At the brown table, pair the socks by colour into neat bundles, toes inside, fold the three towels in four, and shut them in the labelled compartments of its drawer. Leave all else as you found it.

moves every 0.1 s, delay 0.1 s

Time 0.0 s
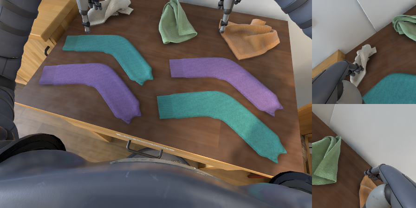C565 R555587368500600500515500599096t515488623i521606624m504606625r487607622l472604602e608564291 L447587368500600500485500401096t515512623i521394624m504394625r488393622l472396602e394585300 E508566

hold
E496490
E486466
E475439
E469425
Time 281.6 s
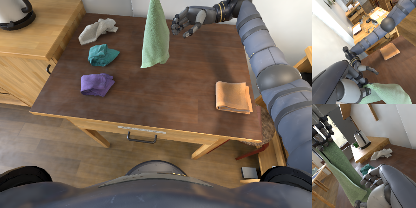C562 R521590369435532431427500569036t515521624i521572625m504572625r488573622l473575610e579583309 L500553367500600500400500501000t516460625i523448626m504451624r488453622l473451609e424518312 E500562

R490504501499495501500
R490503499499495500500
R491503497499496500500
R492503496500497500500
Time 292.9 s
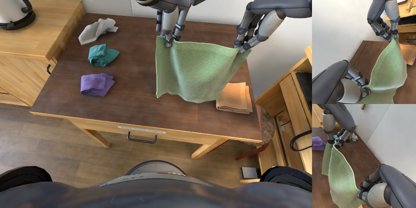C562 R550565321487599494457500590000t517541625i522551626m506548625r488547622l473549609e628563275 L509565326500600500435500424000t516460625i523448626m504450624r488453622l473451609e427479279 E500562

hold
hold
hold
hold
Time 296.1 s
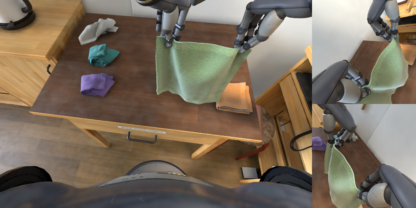C562 R550565321487599494457500590000t517541625i522551626m506548625r488547622l473549609e628563275 L509565326500600500435500424000t516460625i523448626m504450624r488453622l473451609e427479279 E500562

hold
R498503500 L497503500
R496506500 L493506500e493505505
R493510500 L490510500e487509509
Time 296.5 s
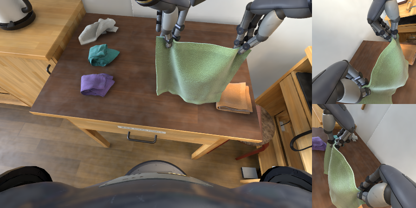C562 R550565321487599494457500590000t517541625i522551626m506548625r488547622l473549609e627563275 L508565326500600500435500424000t516460625i523448626m504450624r488453622l473451609e427480280 E500562

R492513501 L489513501e487511511
R495515503 L492516504e491513514
R499516506 L497516507e494515518
R501515510 L500514510e496517519
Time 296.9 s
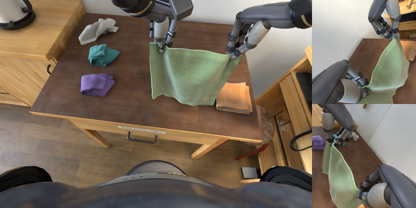C562 R547571321487599494457500590000t517541625i522551626m506548625r488547622l473549609e627566275 L505571327500600500435500424000t516460625i523448626m504450624r488453622l473451609e422484284 E500562

R501513514 L501513513e499514516
R500512515 L500512515e503510512
R499511515 L500511515
R501510515 L501510515
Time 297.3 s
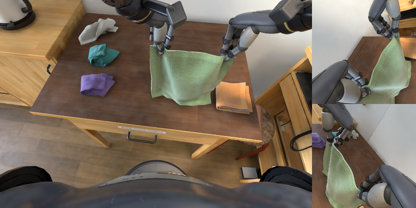C562 R547577327487599494457500590000t517541625i522551626m506548625r488547622l473549609e626569274 L504577332500600500435500424000t516460625i523448626m504450624r488453622l473451609e421490291 E500562

R502510515 L501510516e500514514
R502510516 L502509516e497518516
R502509517 L502509516e500516514
R502509516 L502509516e504512511
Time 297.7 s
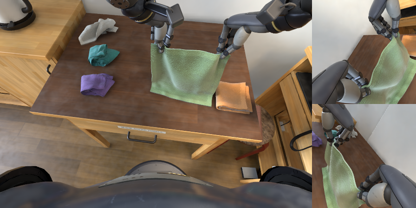C562 R548582334487599494457500590000t517541625i522551626m506548625r488547622l473549609e625571276 L505581340500600500435500424000t516460625i523448626m504450624r488453622l473451609e421496298 E500562

R502510515 L502510515e505510509
R502510515 L502511515e506509509
R502511515 L502511515e505510509
R502511515 L502511515e501516511
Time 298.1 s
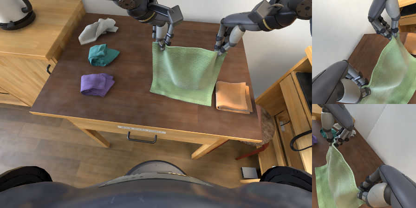C562 R549586341487599494457500590000t517541625i522551626m506548625r488547622l473549609e623574278 L506586347500600500435500424000t516460625i523448626m504450624r488453622l473451609e423501302 E500562

R502512514 L502512514e498521513
R501512514501500499500 L501511514
R501512514 L501512514
R502512513 L502512514
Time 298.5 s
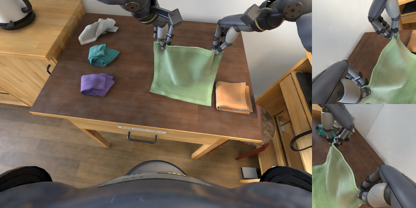C562 R550591348488599494457500590000t517541625i522551626m506548625r488547622l473549609e621576279 L507591353500600500435500424000t516460625i523448626m504450624r488453622l473451609e423509307 E500562

R502512513 L502512514
R502512514 L502512514
R502513514 L502513514
R501513513 L501513513
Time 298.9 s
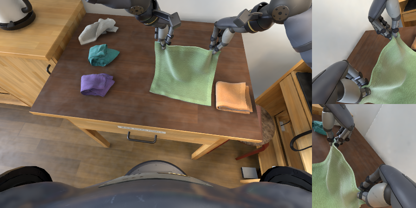C562 R551597354488599494457500590000t517541625i522551626m506548625r488547622l473549609e619579281 L508597360500600500435500424000t516460625i523448626m504450624r488453622l473451609e426514311 E500562

R501512513 L501513513
R502511512 L502511512
R501510510 L502509510
R501507507 L501507507e500513505
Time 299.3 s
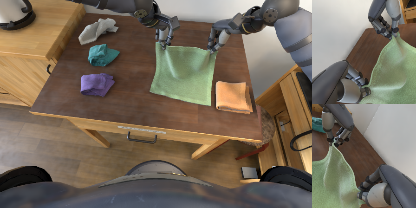C562 R552603360488599494457500590000t517541625i522551626m506548625r488547622l473549609e617581282 L509603365500600500435500424000t516460625i523448626m504450624r488453622l473451609e428520313 E500562

R501505505 L500505505e497513504
Le498507502
hold
hold
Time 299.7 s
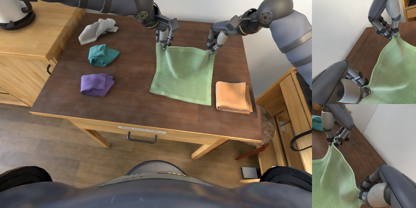C562 R552605362488599494457500590000t517541625i522551626m506548625r488547622l473549609e616582283 L509605368500600500435500424000t516460625i523448626m504450624r488453622l473451609e428524315 E500562

hold
L500500500
hold
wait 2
R500500496500502500500 L500500498500502500500
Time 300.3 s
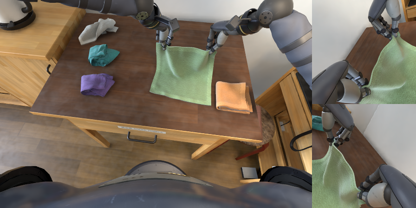C562 R552605362488599494457500590000t517541625i522551626m506548625r488547622l473549609e616582283 L509605368500600500435500424000t516460625i523448626m504450624r488453622l473451609e428524315 E500562

R500500493501505501500 L500500495501503500500
R499501489501507501500 L499501493501503499500
R499501485502509501500 L499502491502504498500
R499502483502509501500e511498486 L499503489502504498500
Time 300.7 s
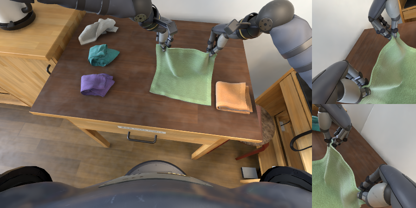C562 R552605359486599497465498593000t517541625i522551626m506548625r488547622l473549609e617582280 L509606366501600501432502427000t516460625i523448626m504450624r488453622l473451609e426524315 E500562

R499503483502508501500 L499503488502503498500
R499504484503506501500 L499503489503502498500
R499504484504504501500 L500504488503501497500e493499498
R499504484504503501500 L499505488502499497500
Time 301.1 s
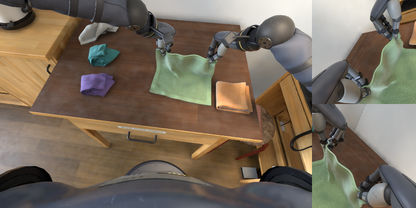C562 R551607351485599503475493597000t517541625i522551626m506547625r488547622l473549609e622582274 L509607361505600506429507430000t516460625i523448626m504450624r488453622l473451609e423524314 E500562

R499505484504502502500 L498505488503499497500
R498506484505502502500 L498506487503499497500
R498507485505502501500 L498506487504499496500
R499507486505502501500 L498507487504499496500
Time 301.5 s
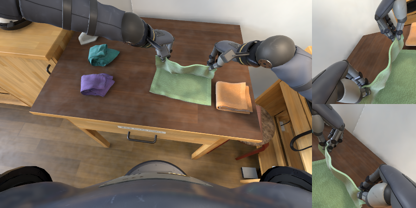C562 R550609345482598511479485597000t517541625i522551626m506547625r488547622l473549609e625582266 L508609355509599510430514429000t516460625i523448626m504450624r488453622l473451609e418528314 E500562

R499507486505502501500 L498508488504499496500
R499508485505501501500 L498508488504499496500e486522498
R499509485506501501500 L498509488504499496500e486522497
R499510486506501501500 L498509488505499496500e488523497
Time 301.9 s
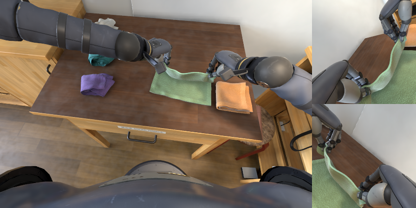C562 R550612339481596519481477596000t517540625i522551626m506547625r488547622l473549609e628581259 L508613350515597517433523430000t516460625i523448626m504450624r488453622l473451609e411538313 E500562

R498510487506501502500 L498509488505500495500
R499510487506501502500 L498510489504500495500
R499511487506501501500 L498512489504500496500
R499511488506501501500 L498511489505500496500
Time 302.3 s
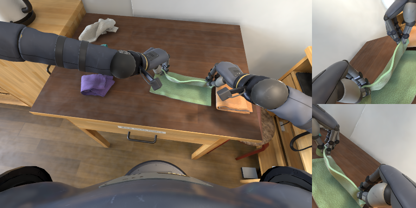C562 R550617333480594529484468593000t517540625i522551626m506547625r488547622l473549609e630582251 L507617345522595523435532431000t516460625i523448626m504450624r488453622l473451609e405550311 E500562

R499512488505501501500 L498512489504500496500
R499512489505501501500 L498512490504500496500
R498512489506501502500 L498513490504500496500
R498513489506501502500 L498513490504500496500
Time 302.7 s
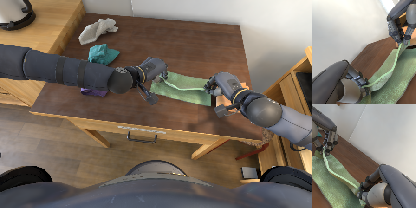C562 R549622328479591537486460590000t517540625i522551626m506547625r488547622l473549609e630583244 L506622341528591530437540433000t515460625i523448626m504450624r488453622l473451609e401561308 E500562

R498513490505500501500 L498513491504500496500
R499512492504500501500 L497513493504500497500e495519491
R499510494504501501500 L498511494503500497500e496514493
R500508495503501500500 L499508495502500498500
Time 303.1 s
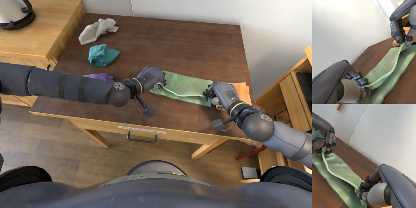C562 R548627324477587543487453587000t517540625i522551626m506547625r488547622l473549609e629587236 L505628338532588535440548436000t515460625i523448626m504450624r488453622l473451609e398571304 E500562

R500506496502500500500 L499506497501500499500
hold
hold
L500500500
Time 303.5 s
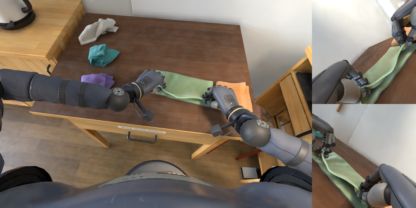C562 R548629323477586546487451586000t517540625i522551626m506547625r488547622l473549609e627589233 L505630336534587536440549437000t515460625i523448626m504450624r488453622l473451609e397574302 E500562

hold
Rt503535482i497478490 Lt504465482m501509496
Rt501524489i498486494m498498498r499505501l499505501 L500499500t503476488i497513494m500503498r499495500l499495501
R500499501t499503497i499503499m499510500r500510501l498514501 L501498500t500497496i498498498m499491500r500490500l498486501
R499498502t498488499i499514500m499516501r500518500l499521501 Lt500512499i499487499m499486500r499479502l499479501
Rt499485500i499515500m499514501r500514500l501511499 L501498501t501516501m500486501r500485500l501486499
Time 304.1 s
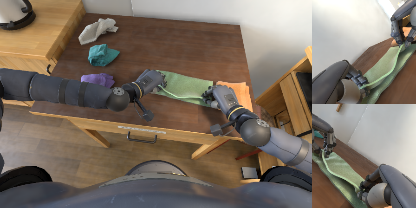C562 R548629324477586546487451586000t516540624i521555626m505553624r487554622l471558610e628589233 L505629336534587536440549437000t514459623i521445626m504445624r487445622l471442610e397574302 E500562

R499499501t500485501i500514499m499513501r500508499l501505499 L501498501t501516502i500487500m500489501r500491499l501493499
R500498501t500494500i500505499m500507500r500505500l501503499 Lt500506501i500495500m500495501l501498499
R500498501t500499500 L501499500m500499500
Ri500499500 Lt500499500i500501500
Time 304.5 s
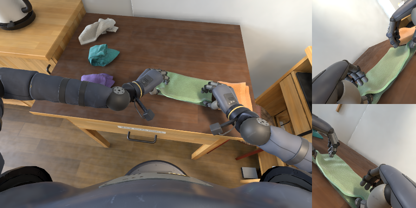C562 R548628324477586546487451586028t515525624i521568625m504568625r487567622l472569609e627589234 L506629337534587536440549437028t515475625i521432625m504432625r487432622l472430609e398574302 E500562

R499499501 L501498501
R499498501m500499500 L501498501
L501499500
R500499501 L501499500
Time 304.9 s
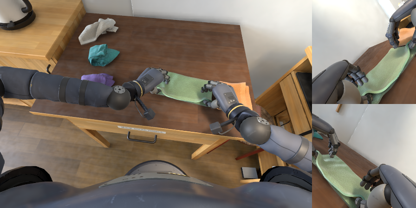C562 R548628324477586546487451586027t515526624i521568625m504567625r487568622l473570609e627589234 L506628337534587536440549437027t515474625i521433625m504432625r487432622l473430609e398573303 E500562

L501499500
hold
hold
hold
R498499494500498499500t500492500i500508500m500509500r500508500l500508500 L498499494t500507500i500493500m500493500r500492500l500492500
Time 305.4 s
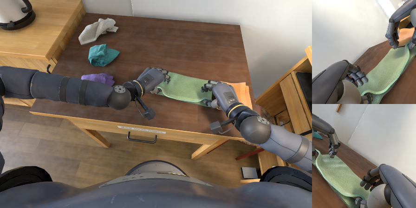C562 R548628325477586546487451586026t515526624i521568625m504567625r487568622l473570609e627589235 L506628337534587536440549437027t515474625i521433625m504432625r487432622l473430609e398573303 E500562

R497499489499494499500t500490500i500510500m500510500r500510500l500510500 L495499489t500510500i500490500m500490500r500490500l500490500
R497498489498490498500t500492500 L493499487t500508500
R497496491498488497500 L492497488
R497494495498486498500 L493494492
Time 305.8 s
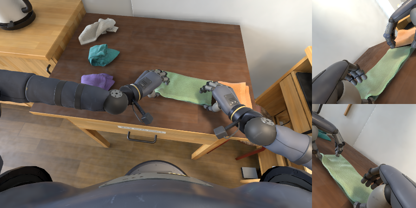C562 R546627321474587541477453585045t515517624i521577625m504577625r487577622l473579609e630584235 L504627333534587536440549437045t515483625i521423625m504423625r487423622l473421609e396574301 E500562

R498492498498486498500 L495492497499500501500
R499489500499486498500 L496489499497499503500
R499487501499486498500 L496487499497498503500e501481507
R499487500499486498500 L495484499497498503500
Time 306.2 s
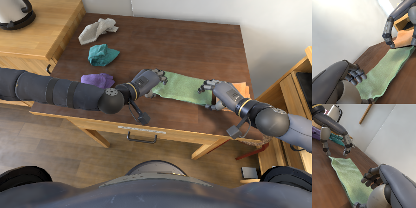C562 R545623319469589533457456579046t515516624i521578625m504577625r487578622l473580609e635572240 L502623331531589534440546435046t515483625i521423625m504423625r487422622l473420609e394571301 E500562

R498487501499486498500 L493483500496498504500
R497487503499487497500 L489482503495497504500
R495487505498489497500 L484481505495496504500
R495490507498491497500 L481482508495495503500
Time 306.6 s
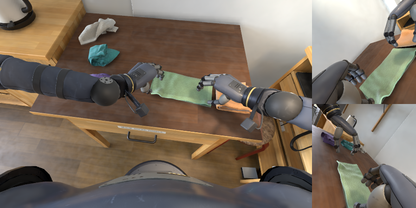C562 R544617320467591525440459569046t515516624i521578625m504577625r487578622l473580609e636563245 L497616332525592530441539430046t515483625i521423625m504423625r487422622l473420609e393561302 E500562

R494491508498493496500 L480484510495495503500
R493492509497494496500 L479486512496495503500e489475493
R493494509497494496500 L478487513496494503500
R493494509498495496500 L478488514496494503500
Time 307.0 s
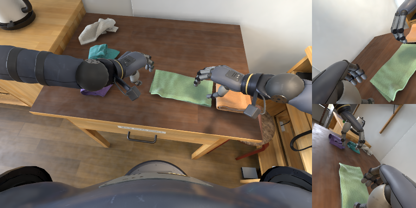C562 R541614324470594518431466564046t515516624i521578625m504577625r487578622l473580609e636563251 L488609336518595525445531423046t515483625i521423625m504423625r487422622l473420609e388550299 E500562

R493494510498496496500e495504518 L478489514496495503500
R492495510498496496500 L478489513497495502500
R492496510498495496500 L478489514497494502500
R492497510498495496500 L478490515496494502500
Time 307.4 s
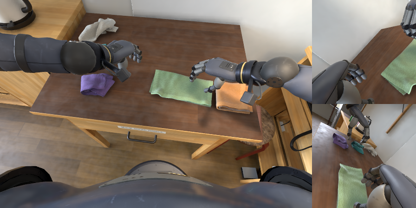C562 R538612328475596513424472559046t515516624i521578625m504577625r487578622l473580609e633566259 L478604342513597521451525417046t515483625i521423625m504423625r487422622l473420609e383543295 E500562

R493497511499496496500 L478491515496495502500
R492498511499495496500 L478491515497495502500e496488492
R490498511499494496500 L478491515497495502500e496486492
R489499510499494496500 L478492515497495502500e495490492
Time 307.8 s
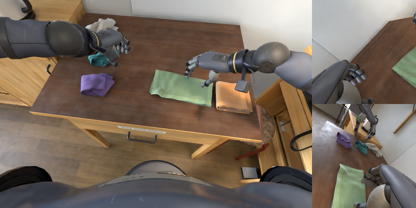C562 R534611333481598508418479553046t515516624i521578625m504577625r487578622l473580609e628569270 L467599349508598516458518411046t515483625i521423625m504423625r487422622l473420609e380536290 E500562

R489500510499493496500 L478493516497495502500
R488500510499493496500 L478493516497495502500
R487500511499493495500 L478493517497495501500
R486500511499493495500 L478494517497495501500
